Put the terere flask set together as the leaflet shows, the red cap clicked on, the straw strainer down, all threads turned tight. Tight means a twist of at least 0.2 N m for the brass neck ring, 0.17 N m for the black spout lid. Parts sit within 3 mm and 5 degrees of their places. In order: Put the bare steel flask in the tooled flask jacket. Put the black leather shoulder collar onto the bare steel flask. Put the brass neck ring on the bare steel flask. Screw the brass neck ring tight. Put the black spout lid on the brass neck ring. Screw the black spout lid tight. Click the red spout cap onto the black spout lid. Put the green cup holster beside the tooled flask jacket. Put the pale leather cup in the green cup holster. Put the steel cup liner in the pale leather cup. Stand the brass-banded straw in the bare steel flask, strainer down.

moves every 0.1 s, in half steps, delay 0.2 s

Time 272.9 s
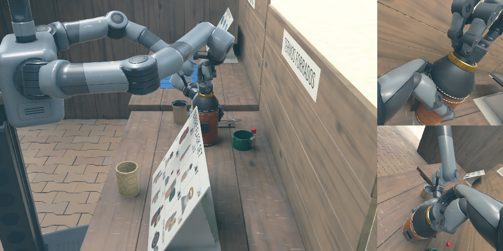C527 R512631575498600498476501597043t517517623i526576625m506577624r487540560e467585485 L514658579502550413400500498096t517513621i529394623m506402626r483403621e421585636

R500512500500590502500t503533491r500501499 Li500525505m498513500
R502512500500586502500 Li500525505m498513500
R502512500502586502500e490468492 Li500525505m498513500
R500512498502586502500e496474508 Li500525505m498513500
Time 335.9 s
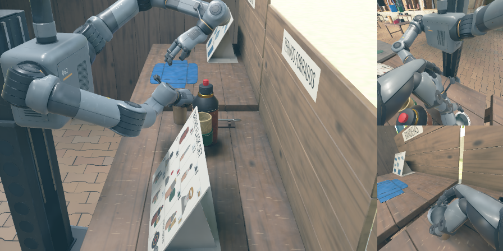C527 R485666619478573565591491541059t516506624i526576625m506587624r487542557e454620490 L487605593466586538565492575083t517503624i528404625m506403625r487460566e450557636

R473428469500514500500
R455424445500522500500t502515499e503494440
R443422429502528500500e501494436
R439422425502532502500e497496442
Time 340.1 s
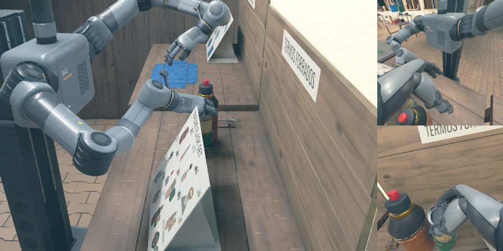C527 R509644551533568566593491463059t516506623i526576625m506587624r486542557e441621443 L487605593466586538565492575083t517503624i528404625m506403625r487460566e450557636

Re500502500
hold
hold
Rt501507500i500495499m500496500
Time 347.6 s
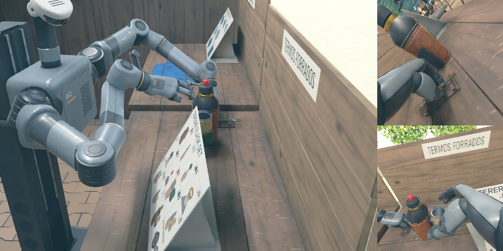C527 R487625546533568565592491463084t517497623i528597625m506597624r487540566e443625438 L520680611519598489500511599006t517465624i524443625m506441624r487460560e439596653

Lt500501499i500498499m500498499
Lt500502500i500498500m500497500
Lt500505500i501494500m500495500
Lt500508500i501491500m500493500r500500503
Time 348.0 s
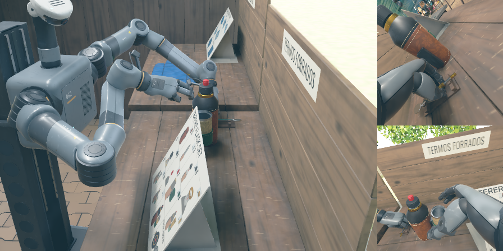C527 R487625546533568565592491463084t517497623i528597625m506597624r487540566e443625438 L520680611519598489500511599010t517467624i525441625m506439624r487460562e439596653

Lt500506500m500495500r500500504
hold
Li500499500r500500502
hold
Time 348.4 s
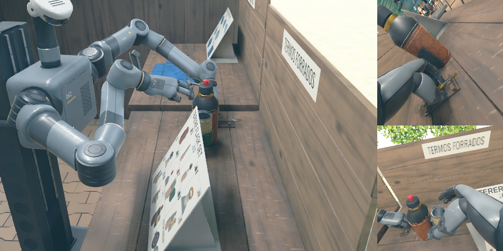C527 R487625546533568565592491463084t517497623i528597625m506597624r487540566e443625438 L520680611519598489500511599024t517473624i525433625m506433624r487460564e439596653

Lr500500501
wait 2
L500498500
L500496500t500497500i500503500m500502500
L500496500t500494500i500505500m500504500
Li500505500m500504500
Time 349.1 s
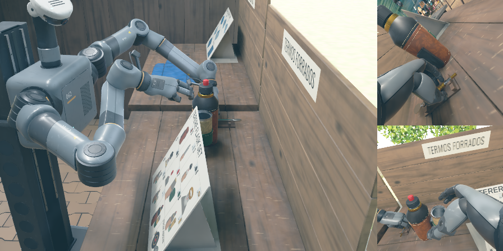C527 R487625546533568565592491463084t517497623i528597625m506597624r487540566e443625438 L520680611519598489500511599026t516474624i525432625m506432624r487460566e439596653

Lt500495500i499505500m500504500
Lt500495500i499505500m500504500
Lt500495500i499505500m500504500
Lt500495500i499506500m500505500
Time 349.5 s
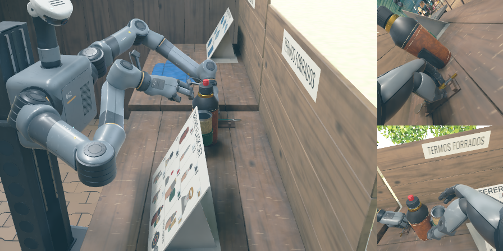C527 R487625546533568565592491463084t517497623i528597625m506597624r487540566e443625438 L520679611519598489500511599014t517468624i525438625m506437624r487460566e439596653

Lt500500499i500501499m500505500
Lt501496499i500503499m500500499
L500500500t501491497i500504498m500501498r500500498
Lt501489497r500500497
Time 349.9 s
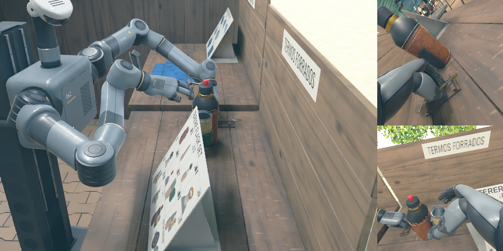C527 R487625546533568565592491463084t517497623i528597625m506597624r487540566e443625438 L520679611519598489500511599009t516467624i525441625m506441625r487460566e439596653

Lm500503499
Lt501492498i500505499r500500497
Lr500500497
hold
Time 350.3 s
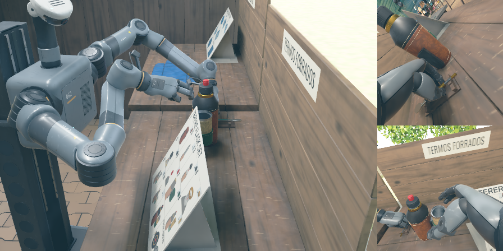C527 R487625546533568565592491463084t517497623i528597625m506597624r487540566e443625438 L520679611519598489500511599008t516465623i525441625m506440624r487460564e439596653

L500498500498500502500r500500497
L502492502486500512500
L506486506472498523500
L510480508463496533500r500499498
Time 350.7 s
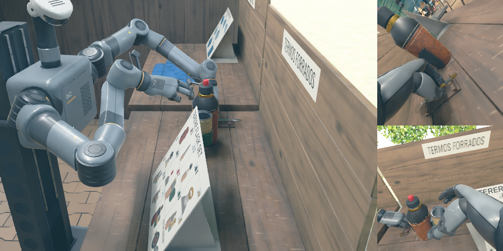C527 R487625546533568565592491463084t517497623i528597625m506597624r487540566e443625438 L520679611517598488500513599008t516465624i525441625m506440624r487460560e439596653

L516478508457492541500
L522474508453486549500
L528470509451482553500r500499499
L532464507453476555500
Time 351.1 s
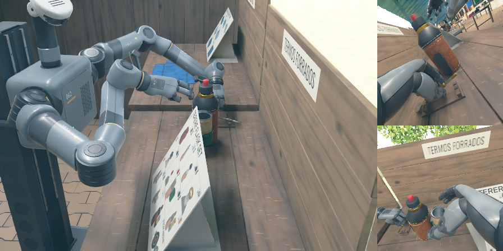C527 R487625546533568565592491463084t517497623i528597625m506597624r487540566e443625438 L522674612493591460489539591008t516465624i525441625m506440624r487459558e447602649

L534458505457472557500
L538456505459468557500
L542458505463464557500
L546462503469462555500e498500500
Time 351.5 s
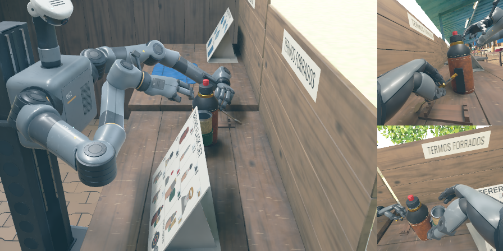C527 R487625546533568565592491463084t517497623i528597625m506597624r487540566e443625438 L529664612471564429454555569008t516465624i525441625m506440624r487458557e456616641

L548464501473458555500e490474514
L550468501477456556500
L546472501481458554500
L530484501489472534500
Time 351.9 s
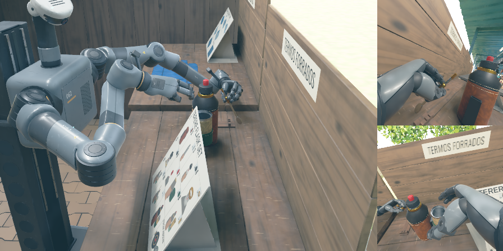C527 R487625546533568565592491463084t517497623i528597625m506597624r487540566e443625438 L539655612474533409417541539008t516465624i525441625m506440624r487458557e457617641

L512494500498488512500
hold
hold
L478466488
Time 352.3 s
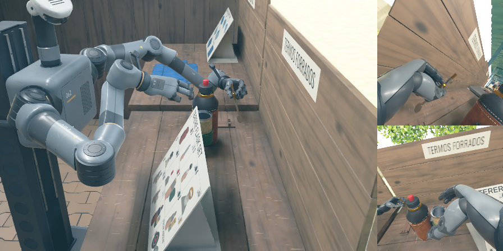C527 R487625546533568565592491463084t517497623i528597625m506597624r487540566e442625438 L544652613484523404406525522008t516465624i525441625m506440624r487458557e453612645

L456434477
L441424471502496504500
L435434469502494508500
L429446467500490514500
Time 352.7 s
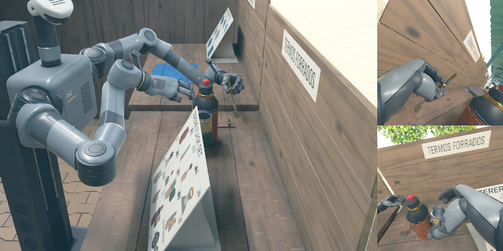C527 R487625546533568565593491463084t517497623i528597625m506597624r487540566e442625438 L539643610485523404405524521008t516465624i525441625m506440624r487458557e447605649

L425454465498486520500
L425452463498480526500
L431450465497478528500
L451462463498486520500
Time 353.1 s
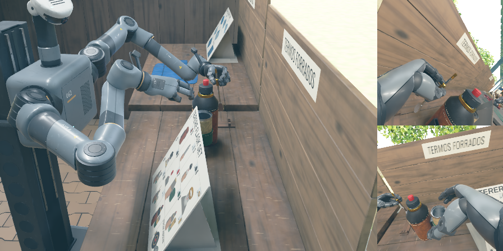C527 R487625546533568565593491463084t517497623i528597625m506597624r487540566e442625438 L523632602491520402401512511008t516465624i525441625m506440624r487458557e426594658

L473480461498494510500
L492494476
hold
L500500500t503492498i500506498r500499499
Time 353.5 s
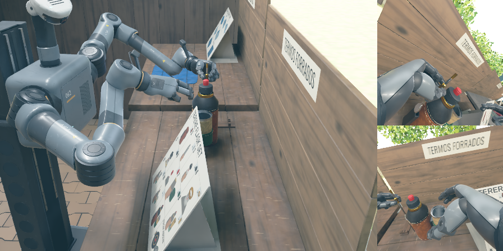C527 R487625546533568565592491463084t517497623i528597625m506597624r487540566e442625438 L514626594499518402400500501008t516465624i525441625m506440624r487458557e409591660

L498500500
hold
L498504494
L498506488498500502500
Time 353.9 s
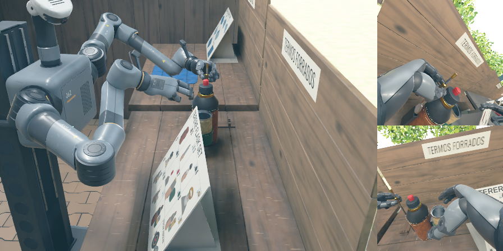C527 R487625546533568565592491463084t517497623i528597625m506597624r487540566e442625438 L514626594498518402400500502008t517465624i525441625m506440624r486457556e409591660

L498504490
hold
hold
hold
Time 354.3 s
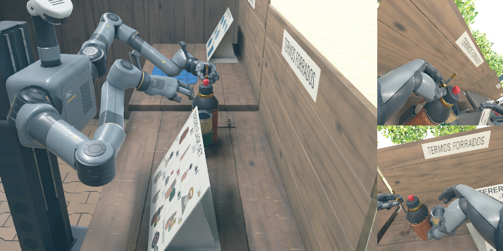C527 R487625546533568565592491463084t517497623i528597625m506597624r487540566e442625438 L514626592498517401400499502008t517465624i525441625m506440624r486457556e409591660

L506500500
L510502500
L506506500t501492498
L502510500
L500512500
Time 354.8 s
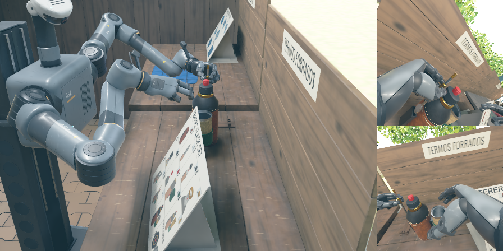C527 R487625546533568565592491463084t517497623i528597625m506597624r487540566e442625438 L515627592498517401400499502008t517465624i525441625m506440624r486457556e410591660

L500510500
L500506500
hold
hold
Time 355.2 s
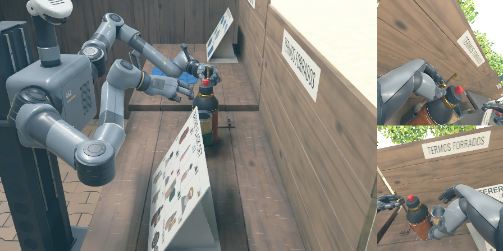C527 R487625546533568565592491463084t517497623i528597625m506597624r487540566e442625438 L516629593498517401400499502008t517465624i525441625m506440624r486457556e412591660

hold
L496518500500500498500
L494534498500498496500
L494542498500498496500
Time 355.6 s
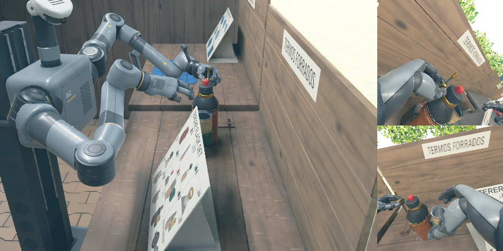C527 R487625546533568565592491463084t517497623i528597625m506597624r487540566e442625438 L515629593498517401400499502008t517465624i525441625m506440624r486457556e412591660

L496540500498500498500
L498540504496500500500
L500538504496500500500
L500534504
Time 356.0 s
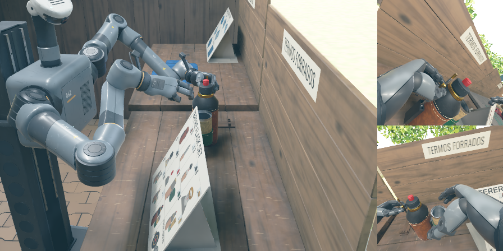C527 R487625546533568565592491463084t517497623i528597625m506597624r487540566e442625438 L514638592499516401400501501008t517465624i525441625m506440624r486457556e414592660

L500530502498500500500
L500526500
L500522500
L500516500
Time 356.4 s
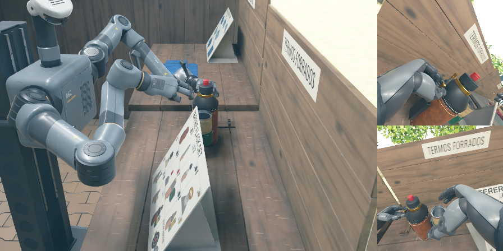C527 R487625546533568565592491463084t517497623i528597625m506597624r487540566e442625438 L514646593499514401400501501008t517465624i525441625m506440624r486457556e419593660

L500514500
hold
L500504500
hold
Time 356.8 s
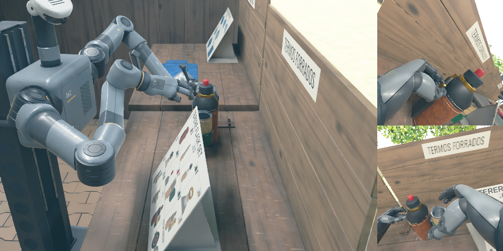C527 R487625546533568565592491463084t517497623i528597625m506597624r487540566e442625438 L515649593499514401400501501008t517465624i525441625m506440624r486457556e421594659

hold
Lt500494498i500504498m500502499
Lt500498500i500501500m500501500
Lt500501500i500499500m500499500
Lt500501500i500499500m500499500
Lt500502500i500498500m500498500
Lt500502500i500498500m500497500
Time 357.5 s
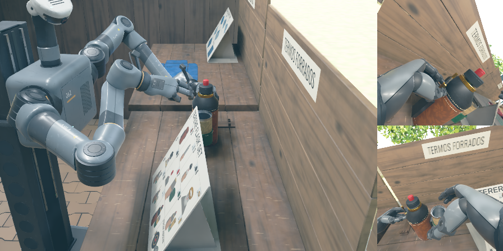C527 R487625546533568565592491463084t517497623i528597625m506597624r487540566e442625438 L515649593499514401400501501010t517466624i525440625m506440624r486457556e421594659

Lt500506500i501494500m500494500r500501502
L500498500t500506500i501494500m500494500r500501505
Lm500497500r500501505
Lr500501505
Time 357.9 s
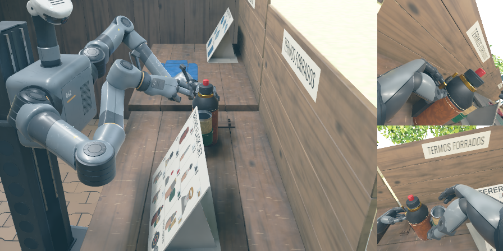C527 R487625546533568565592491463084t517497623i528597625m506597624r487540566e442625438 L515649593499514401400501501021t517471624i525434625m506434624r487458558e421594659

Lr500501505
Lr500501504
L500500502r500501503
L502500514
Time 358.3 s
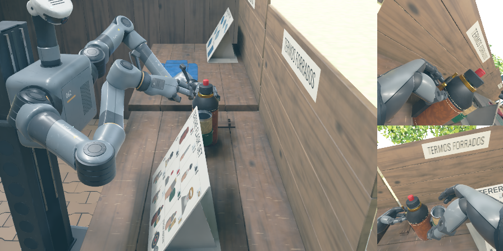C527 R487625546533568565592491463084t517497623i528597625m506597624r487540566e442625438 L515649593499514401400501501024t517473624i525433625m506433624r487459564e421594659

L503500528t500502499i500499499m500498500
L505498544t500507499i501493499m500493500r500500501
L507496556t500513500i501488500m500487500
L509494566t500516500i502484500m500484500
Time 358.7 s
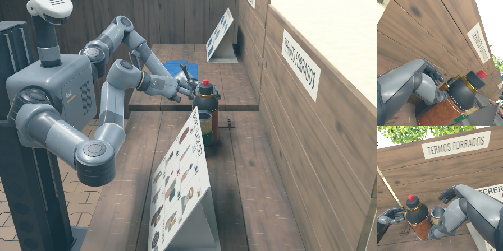C527 R487625546533568565592491463084t517497623i528597625m506597624r487540566e442625438 L515649597499514401400501501026t517474624i525432625m506432624r487460566e421594659

L511492574t500518500i502483500m500483500
L511492578t500518500i502483500m500483500
L511492574t500517500i502483500m500483500
L505494546t500517498i501485499m500483500
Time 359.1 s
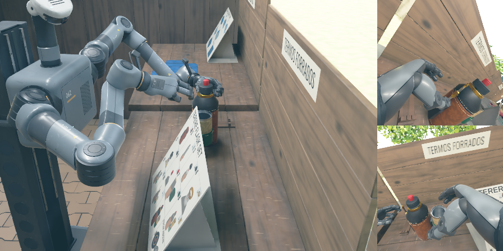C527 R487625546533568565592491463084t517497623i528597625m506597624r487540566e442625438 L517648612499514401400501501064t517493624i527412625m506413625r487460567e420594660

hold
Li500496499
L500500498
hold
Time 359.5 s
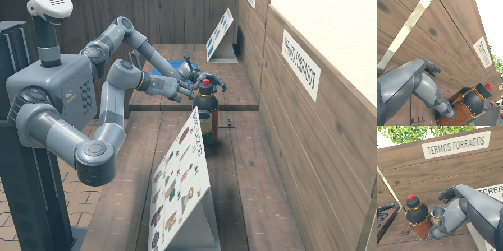C527 R487625546533568565592491463084t517497623i528597625m506597624r487540566e442625438 L518647620499514401400501501096t517512622i529395624m506394625r487460567e421595660

hold
hold
hold
hold
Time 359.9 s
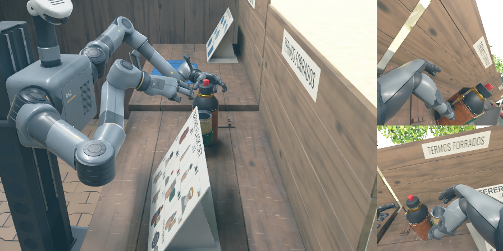C527 R487625546533568565592491463084t517497623i528597625m506597624r487540566e442625438 L518647620499514401400501501096t517513622i529394624m506393625r487460567e421595660

hold
hold
hold
hold
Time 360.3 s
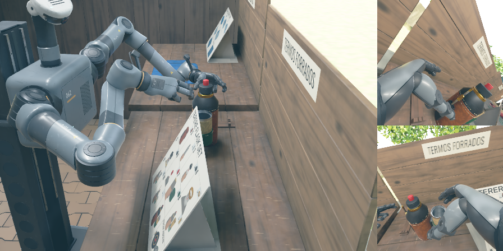C527 R487625546533568565592491463084t517497623i528597625m506597624r487540566e442625438 L518647620499514401400501501096t517513622i529394624m506393625r487460567e421595660

done
